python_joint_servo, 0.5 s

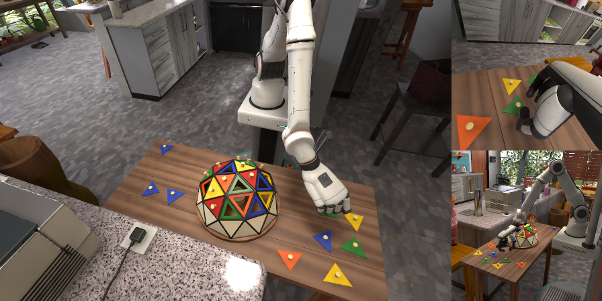R joints -26 29 125 91 30 -118, 457 342 65, -21 17 -96, 65 76 -1, 13, tips 24 42 155, 24 91 156, 9 62 105, -14 57 94, -30 55 84. Torso joints 541. Base. Camera 1008 186 789, -65 -29 -70, -36 93 -4
arm.servo_j([-0.449, 0.502, 2.180, 1.586, 0.529, -2.062])
arm.gripper.move(0.013)
arm.move_thumb(0.024, 0.042, 0.155)
arm.move_index(0.024, 0.091, 0.156)
arm.move_middle(0.009, 0.062, 0.105)
arm.move_ring(-0.014, 0.057, 0.094)
arm.move_little(-0.030, 0.055, 0.084)
torso.move(0.541)
base.move(0.000, 0.000, 0.000)

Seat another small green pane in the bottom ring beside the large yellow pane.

arm.servo_j([-0.482, 0.622, 2.155, 1.836, 0.568, -2.275])
arm.move_thumb(0.025, 0.042, 0.155)
arm.move_index(0.024, 0.091, 0.157)
arm.move_little(-0.030, 0.056, 0.084)
